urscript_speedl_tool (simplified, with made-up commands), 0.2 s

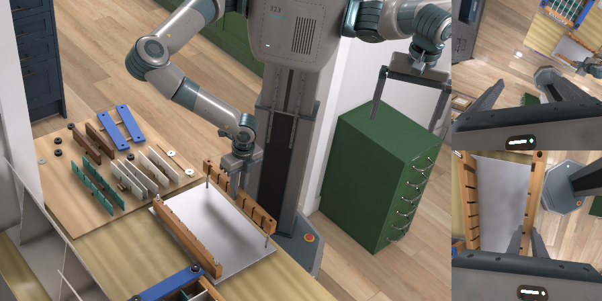R 134 1339 1375, 0 100 1, 80 -1 60, 23. L 488 867 1170, 0 100 0, -96 0 28, 128. Base. Camera 2320, 5 65 76, 100 -7 0

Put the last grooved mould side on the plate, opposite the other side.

right: speedl(in_tool([0.001, -0.002, 0.016, 0.00, 0.00, 0.00]), a=5)
right: rq_move(255)
left: speedl(in_tool([0.000, 0.000, 0.000, 0.00, 0.00, 0.00]), a=5)
left: rq_move(0)
set_base([0.000, 0.000, 0.00])
